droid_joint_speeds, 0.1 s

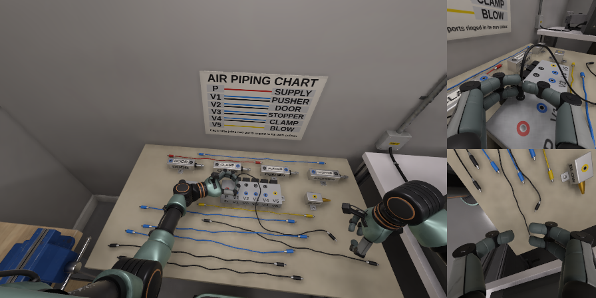R joints -11 50 128 50 -103 53, 345 -354 168, 1 0 -100, 91 -41 1, 21, tips 0 -19 129, 12 18 130, -12 18 130. L joints 12 -5 59 83 -56 -15, 570 -10 71, 48 -85 -20, -87 -49 0, 3, tips 0 10 130, 12 -9 129, -12 -12 132. Torso joints 804. Base. Camera 130 6 764, 66 7 -75, 10 -100 0

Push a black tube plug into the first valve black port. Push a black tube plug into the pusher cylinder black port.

[0.01, -0.02, -0.01, -0.01, -0.01, -0.02, 0.84, 0.000, 0.000, 0.000, 0.000, 0.000, 0.000, 0.000, 0.000, 0.000, 0.05, -0.01, -0.14, 0.06, 0.02, -0.11, 1.00, 0.000, 0.000, 0.000, 0.000, 0.000, 0.000, 0.000, 0.000, 0.000, 0.000, 0.000, 0.000, 0.00]
